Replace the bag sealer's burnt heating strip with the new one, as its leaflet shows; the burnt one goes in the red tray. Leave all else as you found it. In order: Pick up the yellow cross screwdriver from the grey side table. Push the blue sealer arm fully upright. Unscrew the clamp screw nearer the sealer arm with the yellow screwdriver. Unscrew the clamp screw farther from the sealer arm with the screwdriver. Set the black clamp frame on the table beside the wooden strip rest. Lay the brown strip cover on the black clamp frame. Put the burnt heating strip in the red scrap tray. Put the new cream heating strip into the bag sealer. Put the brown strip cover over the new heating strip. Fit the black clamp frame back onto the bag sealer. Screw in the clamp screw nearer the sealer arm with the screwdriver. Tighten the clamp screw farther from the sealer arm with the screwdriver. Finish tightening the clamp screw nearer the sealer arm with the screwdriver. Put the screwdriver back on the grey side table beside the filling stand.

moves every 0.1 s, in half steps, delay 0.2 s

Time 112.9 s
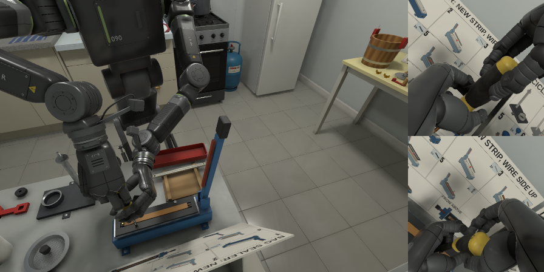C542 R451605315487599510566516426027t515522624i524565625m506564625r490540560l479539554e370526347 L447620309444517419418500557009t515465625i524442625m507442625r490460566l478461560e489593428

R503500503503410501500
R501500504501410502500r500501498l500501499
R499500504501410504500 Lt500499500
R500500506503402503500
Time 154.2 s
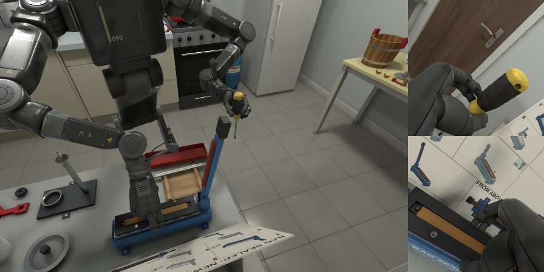C542 R463647323500600500530500405052t515512624i524580625m506580625r491540559l479539554e381570352 L527609394496520402400499504021t514471624i524436625m506435625r490457556l478458551e542577503

hold
Rt502525496r499501499l500501498
hold
hold
R498494501r500501499l500501499
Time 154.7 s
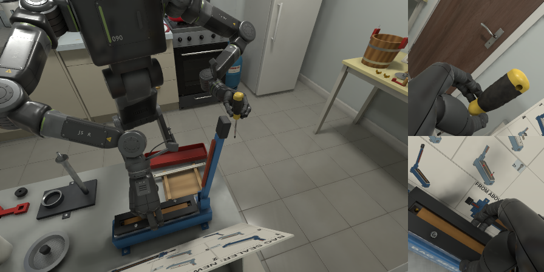C542 R463646323500600500530500405052t515512624i524580625m506580625r490542557l478541551e381570352 L527609394496520402400499504020t515471624i524437625m506435625r490457556l478458551e542577503

R496490501
R496480501
R495472506
R492462521
R485462547
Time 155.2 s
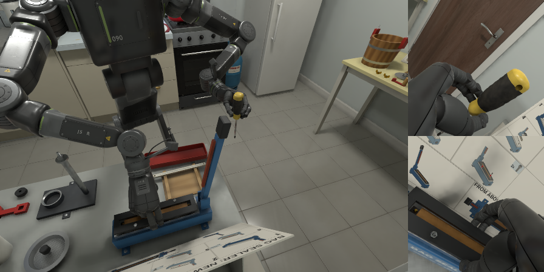C542 R463643323500600500530500405052t515512624i524580625m506580625r490542556l478542551e380568351 L527609394496520402400499504020t515471624i524437625m506435625r490457556l478458551e542577503

R481476579e480496498
R484498603e492508502
R513522609e528526510
R545536597
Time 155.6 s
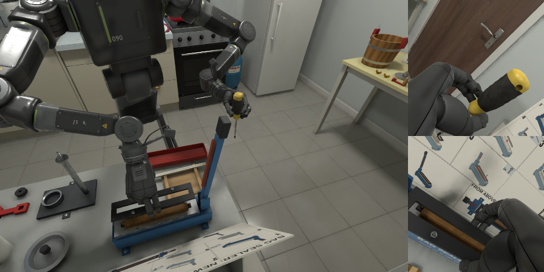C542 R460639334500600500530500405052t515512624i524580625m506580625r490542556l478542551e376568351 L527609394496520402400499504020t515471624i524437625m506435625r490457556l478458551e542577503

R567550580
R568554562
R546554540
R521546521e531524519
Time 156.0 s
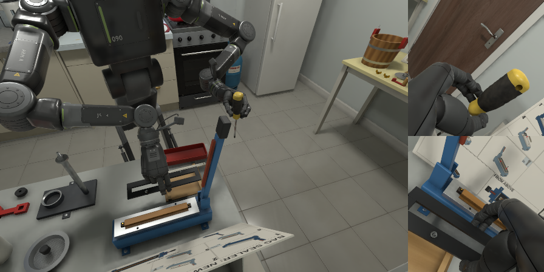C542 R469647352500600500530500405052t515512624i524580625m506580625r490542556l478542551e390577356 L527609394496520402400499504020t515471624i524437625m506435625r490457556l478458551e542577503

R501534504e511512509
R496518499
R496508501
hold
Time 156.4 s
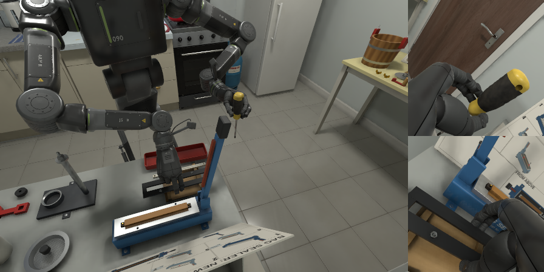C542 R474655356500600500530500405052t515512624i524580625m506580625r490542556l478542551e394581359 L527609394496520402400499504020t515471624i524437625m506435625r490457556l478458551e542577503

hold
hold
hold
R497502499
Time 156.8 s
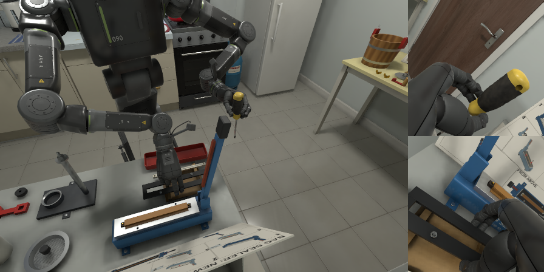C542 R474656356500600500530500405052t515512624i524580625m506580625r490542556l478542551e394581359 L527609394496520402400499504020t515471624i524437625m506435625r490457556l478458551e542577503

R497506499
R498514501
R498516501
R498516501
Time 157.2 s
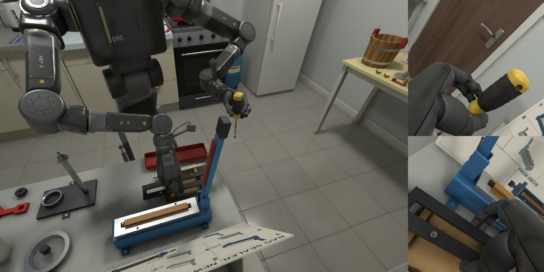C542 R473658356500600500530500405052t515512624i524580625m506580625r490542556l478542551e394582360 L527609394496520402400499504020t515471624i524437625m506435625r490457556l478458551e542577503

R497512499500500500500
hold
R496504499
hold
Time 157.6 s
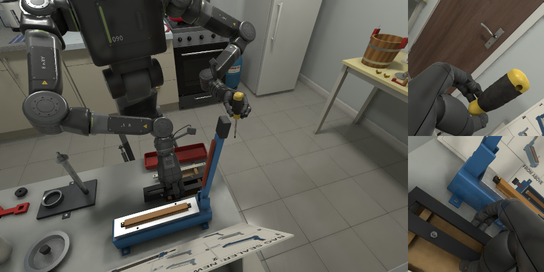C542 R473661356500600500530500405052t515512624i524580625m506580625r490542556l478542551e394583361 L527609394496520402400499504020t515471624i524437625m506435625r490457556l478458551e542577503

hold
Lt503483495m500507498
hold
hold
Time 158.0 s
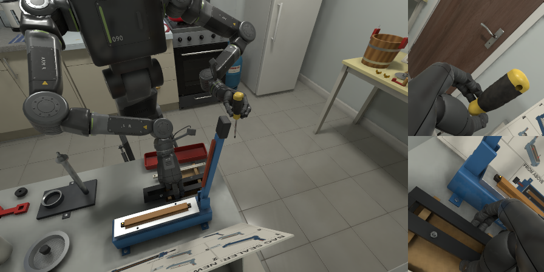C542 R473661356500600500530500405052t515512624i524580625m506580625r490542556l478542551e394583361 L527609394496520402400499504021t515471624i524437625m506435625r490457556l478458551e542577503

Rt501513499i500494500m500493499
Rt499500500i500499500m500499500
Rt500499500i500501500m500501500
Rt500499500i500502500m500502500
R498494501t500499500i500503500m500502500
R498488501t500498500i500503500m500503500
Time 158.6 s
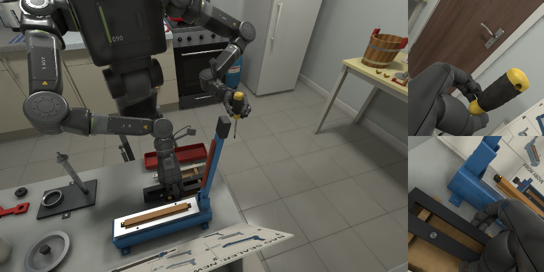C542 R473661356500600500530500405056t515510625i524581626m506581626r490542556l478542551e394583361 L527609394496520402400499504021t515471624i524437625m506435625r490457556l478458551e542577503

R498476501t500495500i500505500m500505500r500500503l500499503
R498466501t500497500r500499504
R498448501r500497504l501498506e497472484
R498432501r500499505l500499503
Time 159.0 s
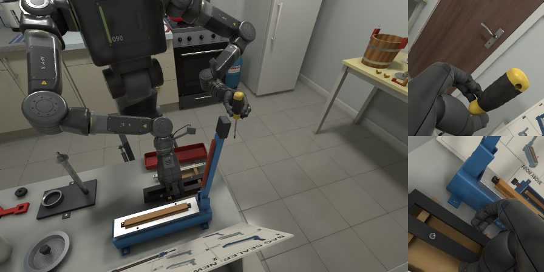C542 R473657356500600500530500405065t515506625i524586626m506586626r490542558l478541553e394582360 L527609394496520402400499504021t515471624i524437625m506435625r490457556l478458551e542577503

R498424501
R497426497r500500504l500500502
R490432476r500500502
R480442450r500500502e473458475
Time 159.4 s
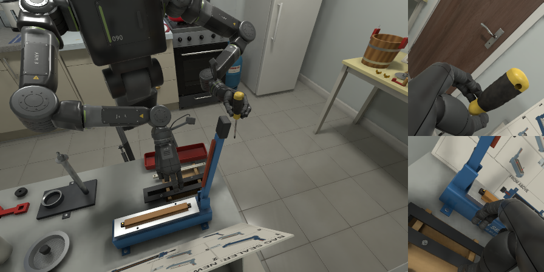C542 R473646356500600500530500405066t515506625i524587626m506587626r490541563l478540556e392575356 L527609394496520402400499504021t515471624i524437625m506435625r490457556l478458551e542577503

R470464417l501500502
R461484397r500500501
R458496387
R462498392l500499501
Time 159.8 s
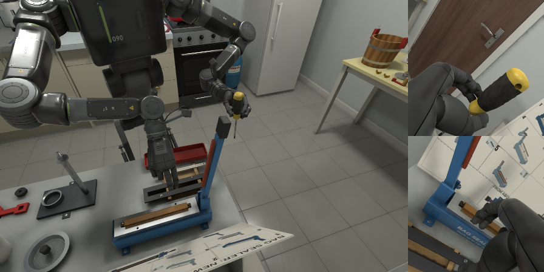C542 R469636341500600500530500405066t515506625i524587626m506587626r490540566l479540559e385569352 L527609394496520402400499504021t515471624i524437625m506435625r490457556l478458551e542577503

R472498419e475482493
R479498448
R489498478
hold
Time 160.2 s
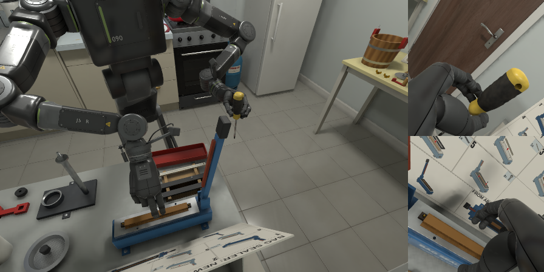C542 R464636325500600500530500405066t515506625i524587626m506587626r490540566l479539560e379565350 L527609394496520402400500504021t515471624i524437625m506435625r490457556l478458551e542577503

R498498501
hold
R498498501
R498502501t500505500i500495500m500494500
R498508501t500511500i500489500m500489500
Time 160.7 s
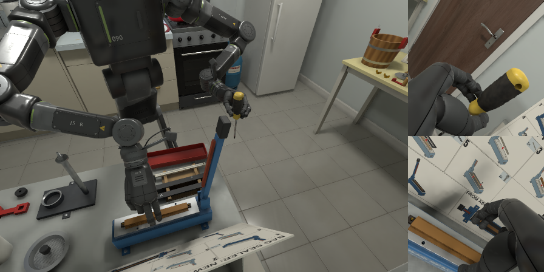C542 R463636323500600500530500405066t515506625i524587626m506587626r490540566l478539560e379565350 L527609394496520402400499504021t515471624i524437625m506435625r490457556l478458551e542577503

R499514503t500511500i500489500m500488500
R497518503t500510500i500488500m500487500
R497520503t500510500i500487500m500488500 Lt501483495m500508497
R498520501t500510500i500494500m500494500
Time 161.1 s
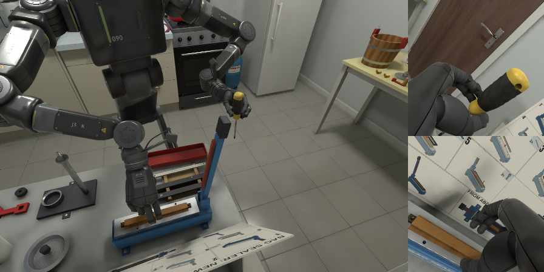C542 R463639323500600500530500405042t515517625i524575626m506574626r490540566l478539560e379567351 L527609394496520402400499504021t515471624i524437625m506435625r490457556l478458551e542577503

R498518501t500509500i500494500m500495500
R498520501t501504499i499495499m500495499l500500499
R499518503t500501500i500497500m500498500l501500500
R499516503t500501500
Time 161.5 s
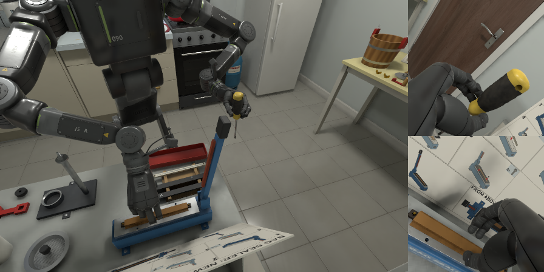C542 R463644323500600500530500405021t515528624i524564625m506564625r490540566l478539559e380569351 L527609394496520402400499504021t515471624i524437625m507435625r490457556l478458551e542577503

R498514501i500501500m500501500
R496512501
R496508501
R498506501
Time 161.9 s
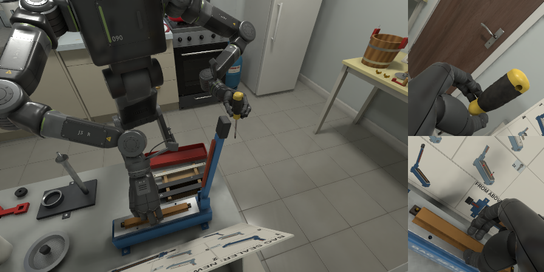C542 R463647323500600500530500405021t515528625i524564625m506564625r490540566l479539560e381571352 L527609394496520402400499504021t515471624i524437625m507435625r490457556l478458551e542577503

hold
hold
hold
R498502501499500498500t501504500i500498500m500497500
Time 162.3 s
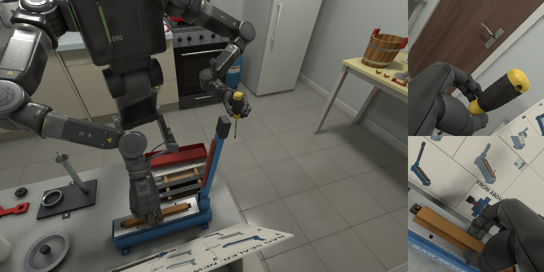C542 R463647323500600500530500405021t514528625i524565625m506565625r490540566l479539560e381571352 L527609394496520402400500504021t515471624i524437625m507435625r490457556l478458551e542577503

Rt501506500i500496500m500495500
R496502501500500500500i500496500m500495500
Rt500506500i500495500m500500499
Rt500501499i500495500m500500499
Rt500504499i500499500m500497499
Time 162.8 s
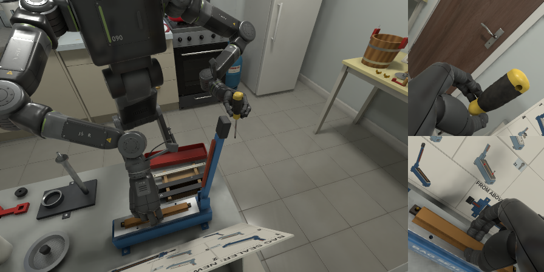C542 R463647323500600500530500405016t515531625i524561625m507563626r490540566l479539560e381571352 L527609394496520402400499504021t515471624i524437625m507435625r490457556l478458551e542577503

Rt501508498i499498499m500495499r500500499l500500499
Rt501513496i499496498m499494498r500500497l500500498
R497500503t501514496i499495498m499493497l501500497
R496496501r500500497
R496488501i499494498m500492497r500500497l501500497
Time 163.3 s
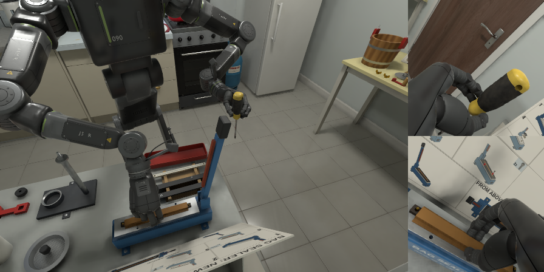C542 R463647323500600500530500405014t515532624i523561625m506563626r490540564l479539558e380571352 L527609394496520402400499504021t515471624i524437625m507435625r490457556l478458551e542577503

R496478501i499493498m500491497r500500497e498484492
R496462508
R493456519r500500497l500500498 Lt503483495
R484466555
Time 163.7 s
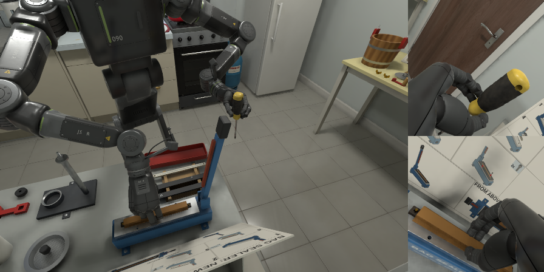C542 R462642324500600500530500405014t514533624i523560625m507563626r490540560l480539555e380569351 L527609394496521402400499504021t515471624i524437625m507435625r490457556l478458551e542577503

R479484593
R496504614500506500500t502512497i499495498m499491496r499501498l500501498e509520508
R525518612500512500500e551532515
R560530598498518501500e590544526
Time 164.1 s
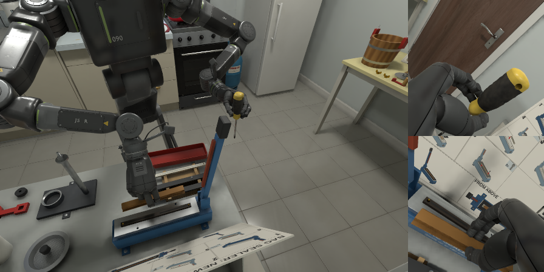C542 R461640341501600500528499404014t514533625i523560625m506563626r490540558l479540552e377570352 L526609394496520402400500504021t516471624i524437625m507435625r490457556l478458551e542577503

R575538579498520501500e604550538
R561544552498514501500t503512496r500502499l500501499e583542537
R531544526500506500500
R507536508
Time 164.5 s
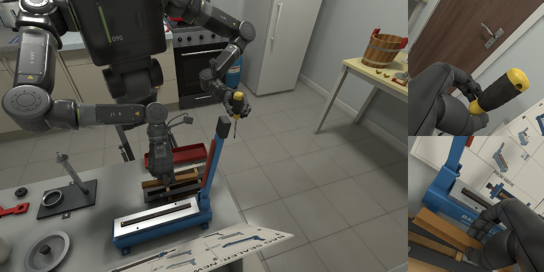C542 R473647355500600499517499402014t515533625i523560625m506563626r490541557l479540552e394578358 L527609394496520402400499504021t516471624i524437625m507435625r490457556l478458551e542577503

R499524503
R496512501
hold
Rt501512497l500501500
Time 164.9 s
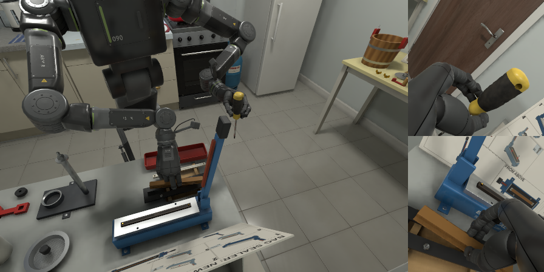C542 R473653356500600499517499401014t515533624i523560625m506563626r490542556l478541551e396582360 L527609394496520402400499504021t516471624i524437625m507435625r490457556l478458551e542577503

hold
hold
R496502499497498499500
R496508499
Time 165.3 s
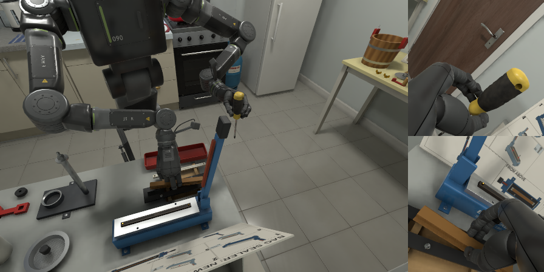C542 R474653356500600499517499401014t515533625i523560625m506563626r490542556l478542551e396582360 L527609394496520402400499504021t516471624i524437625m507435625r490457556l478458551e542577503

R494516502494496500500
R495520504493494498500
R495518504
R496514501497500499500
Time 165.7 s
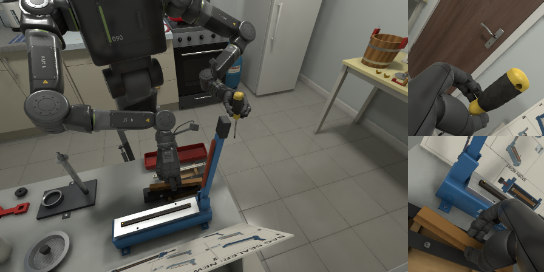C542 R473657356501600495520495402014t515533625i523560625m506563626r490543556l478542551e396583361 L527609394496520402400499504021t516471624i524437625m507435625r490457556l478458551e542577503

R497508499
Rt500511497m500490496
hold
hold
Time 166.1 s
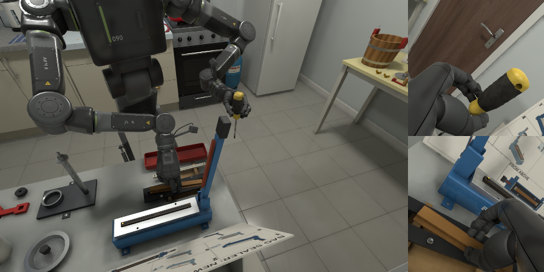C542 R473658356501600494520494402014t515533625i523560625m506563626r490543556l478542551e396584362 L527609394496520402400499504021t516471624i524437625m507435625r490457556l478458551e542577503

hold
R498500501t500509497i500496499m499493496
Rt500503499i500499500m500497499
Rt500499500i500501500m500501500
Ri500501500m500503501
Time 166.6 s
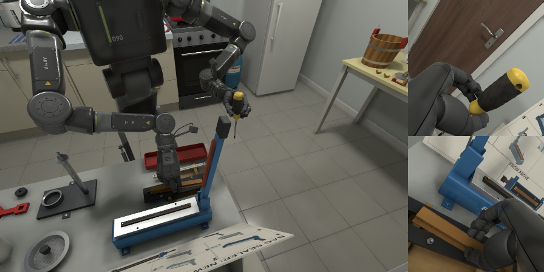C542 R473658356501600494520494402013t515533624i524561625m506562625r490543556l478542551e396584362 L527609394496520402400499504021t516471624i524437625m507435625r490457556l478458551e542577503

R498494501t500497500i500502499m500504500
R498486501t500497500m500504500
R497470499t500493500i500505500m500506500r500499501l500499501e498482488
R497454499i500506501m500505500r500497503
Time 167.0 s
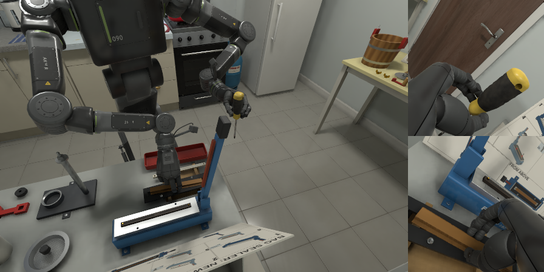C542 R473657356501600494520494402019t515530624i524563625m507565626r490543556l478542551e396584362 L527609394496520402400499504021t516471624i524437625m507435625r490457556l478458551e542577503

R497438499r500498506l501498505
R498432501m500501500l501499503
R498438501i500501500r500500503l501499503
R498454501r500500502l501499504
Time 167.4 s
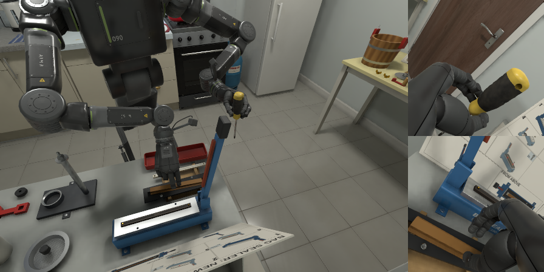C542 R473645356502600494520494402030t515524624i524568626m507570626r490540562l478540555e394579359 L527609394496520402400499504021t516471624i524437625m507435625r490457556l478458551e542577503

R498474501r500500502e501484491
Rr500500502l500500503 Lt501483495
Rr500500502
Rr500500502l500500501
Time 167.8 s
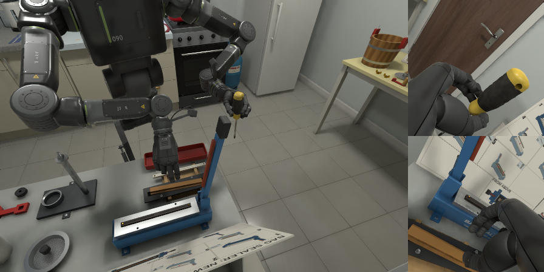C542 R473641356501600494520494402030t515524624i524569626m507570626r490540564l479539559e395576357 L527609394496520402400499504021t515471624i524437625m507435625r490457556l478458551e542577503

hold
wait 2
R496500499
hold
hold
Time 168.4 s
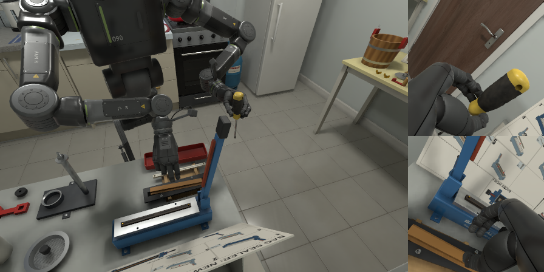C542 R473641356501600494520494402030t515524624i524569626m507570626r490540566l479539559e394576357 L527609394496520402400499504021t515471624i524437625m507435625r490457556l478458551e542577503

hold
Rt500499500i500502500m500499499
Rt500492501i499511502m499491494
Rt500479502i497524502m498478477
Rt500471500i495530499m499478463
Rt501472497i495525496m502484459
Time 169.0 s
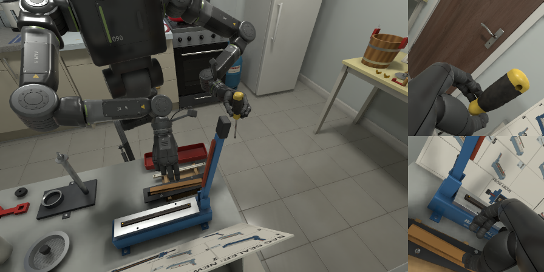C542 R473641356501600494520494402039t514516626i523581628m504559617r490540566l479539559e394576357 L527609394496520402400499504021t515471624i524437625m507435625r490457556l478458551e542577503

Ri494513496m502495473
Rm500499488
Rm500500496
Rm500500498
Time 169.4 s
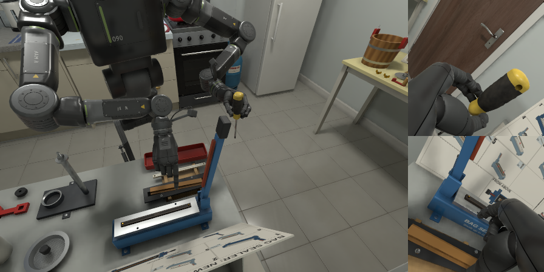C542 R473641356501600494520494402070t515489623i516605624m506544576r490540566l479539559e394576357 L527609394496520402400499504021t515471624i524437625m507435625r490457556l478458551e542577503

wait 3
R493498483500498500500t500507502i500492502
R487498464502496499500t500513502i500486502
R477498440503494501500t500515500i500484497
R473498427504494501500t500511497i500488493
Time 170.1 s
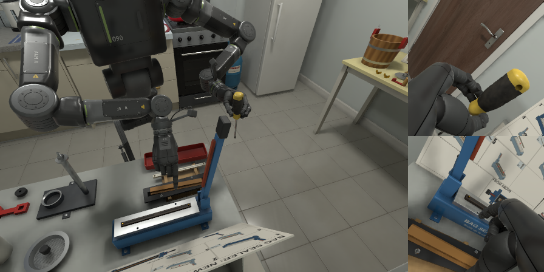C542 R472641353501600495521494402062t515494625i515598625m506544574r490540566l479539559e392575356 L527609394496520402400499504021t515471624i524437625m507435625r490457556l478458551e542577503

R470498417504492501500t499509492i500490486
R470496417504492499500t500510486i501489486e459474484
R468496418504492501500t500510485i501489490e462472485
R468498420503494501500t501511489i501490495e467476489
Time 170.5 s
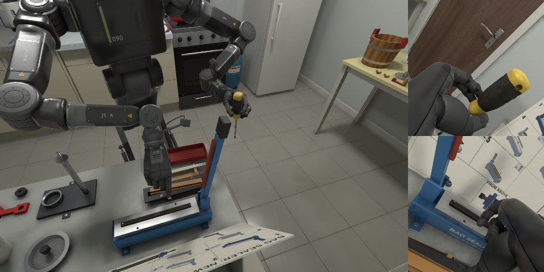C542 R467641339500600497525497403040t515508620i515582615m506544574r490540566l479539559e384571353 L527609394496520402400499504021t515471624i524437625m507435625r490457556l478458551e542577503

R475498434502494499500t501512495i501494499
R481498452502496499500t502510499i501495500
R490498474t501508499i500495500
Rt500499500i500499500
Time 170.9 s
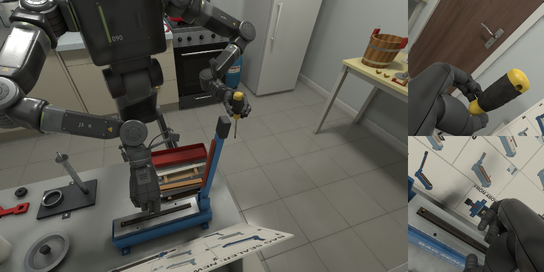C542 R463641325500600499530499405020t516522607i517570608m506544574r490540566l479539559e379568351 L527609394496520402400499504021t515471624i524437625m507435625r490457556l478458551e542577503

Rt499497499i500497499m500500498r500500499l500501499
Rt500499500i500498500m499500500r500500501l501500500
Rt500503500m500500501
Rt501504500m500500501r500500501l500500501
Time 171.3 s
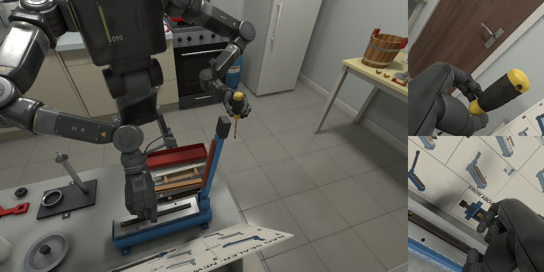C542 R462641322500600500530500405016t517524606i517566607m506544573r490540565l479539559e379568351 L527609394496520402400499504021t515471624i524437625m507435625r490457556l478458551e542577503

R498500501t500501500i500498500
R497516503t500501500i500499500 Lt503483495m499508497
R497532505i500498500r500500499
R497544505t500501500i500501500
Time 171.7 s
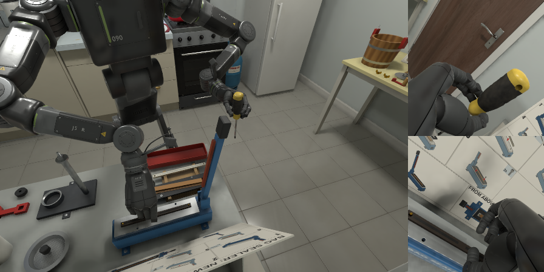C542 R462641322500600500530500405012t517527606i517565608m506543574r490540566l479539560e379568351 L527609394496520402400499504021t515471624i524437625m507435625r490457556l478458551e542577503

R499542503
R499534503i500501500
R498522501
R499512503
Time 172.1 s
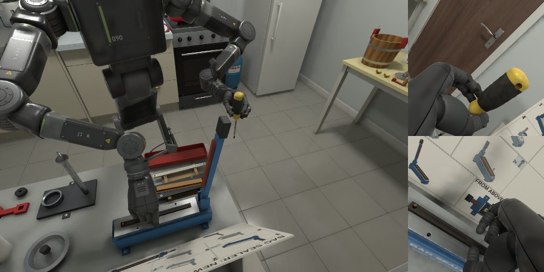C542 R462650323500600500530500405012t517528606i518566608m506543574r490540566l478539560e380573353 L527609394496521402400499504021t516471624i524437625m506435625r490457556l478458551e542577503

hold
hold
hold
R498500501t500505500i500495500
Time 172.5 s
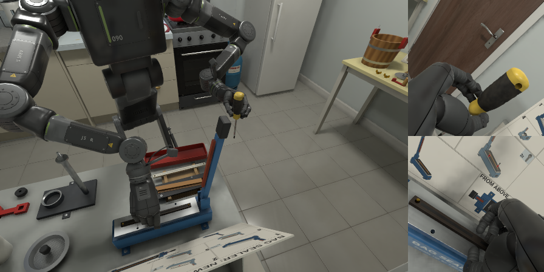C542 R462652323500600500530500405011t517528606i518566607m506543574r490540566l478539560e381574354 L527609394496520402400499504021t516471624i524437625m506435625r490457556l478458551e542577503

hold
hold
Ri501496501
Ri500496501
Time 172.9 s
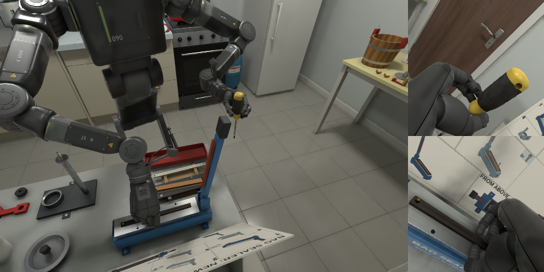C542 R462652323500600500530500405005t517533606i518561607m506543574r490540566l478539560e381574354 L527609394496520402400499504021t516471624i524437625m506435625r490457556l478458551e542577503

Rt500502500i500496500
Rt501503500i499500500
Rt501504500i500501500 Lt501483495
R497498503t500500499i500498499
R496494501t501502498i501495498m500500498r500501498l500500498
